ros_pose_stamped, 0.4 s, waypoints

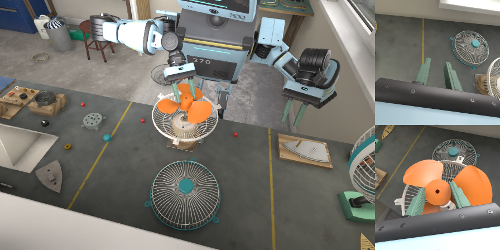R 502 -50 256, 58 41 -70, 58 -81 0, 53. L 564 316 296, 69 -15 -71, -21 -98 0, 30. Base. Camera 1091 65 797, -64 -11 -76, -22 97 4
right_pose: {position: {x: 0.5019, y: -0.0503, z: 0.2563}, orientation: {x: -0.877, y: -0.282, z: -0.370, w: 0.117}}
right_gripper: {position: 0.0527}
left_pose: {position: {x: 0.5636, y: 0.3159, z: 0.2957}, orientation: {x: 0.918, y: -0.099, z: 0.381, w: 0.041}}
left_gripper: {position: 0.0297}
base: {forward: 0.0000, left: 0.0000, turn_left: 0.000}

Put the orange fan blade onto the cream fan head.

right_pose: {position: {x: 0.5032, y: -0.0501, z: 0.2403}, orientation: {x: -0.876, y: -0.286, z: -0.370, w: 0.119}}
right_gripper: {position: 0.0428}
left_pose: {position: {x: 0.5634, y: 0.3159, z: 0.2957}, orientation: {x: 0.918, y: -0.099, z: 0.381, w: 0.041}}
